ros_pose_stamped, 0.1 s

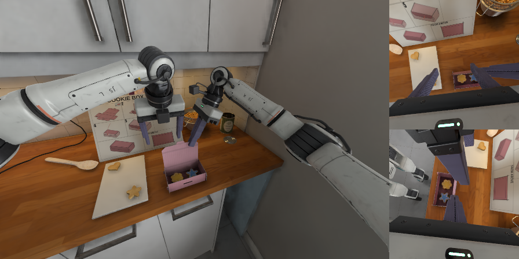R 562 -105 147, -5 42 -91, 99 12 0, 1. L 565 -2 188, 34 5 -94, 13 -99 0, 99. Base. Camera 157 -21 458, 83 -20 -52, -23 -97 0
right_pose: {position: {x: 0.5619, y: -0.1055, z: 0.1471}, orientation: {x: -0.646, y: -0.732, z: -0.143, w: 0.160}}
right_gripper: {position: 0.0005}
left_pose: {position: {x: 0.5652, y: -0.0021, z: 0.1880}, orientation: {x: -0.983, y: -0.063, z: -0.174, w: 0.013}}
left_gripper: {position: 0.0995}
base: {forward: 0.0000, left: 0.0000, turn_left: 0.000}

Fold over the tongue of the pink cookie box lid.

right_pose: {position: {x: 0.5619, y: -0.1055, z: 0.1472}, orientation: {x: -0.646, y: -0.732, z: -0.143, w: 0.161}}
right_gripper: {position: 0.0000}
left_pose: {position: {x: 0.5653, y: -0.0019, z: 0.1840}, orientation: {x: -0.982, y: -0.063, z: -0.175, w: 0.013}}
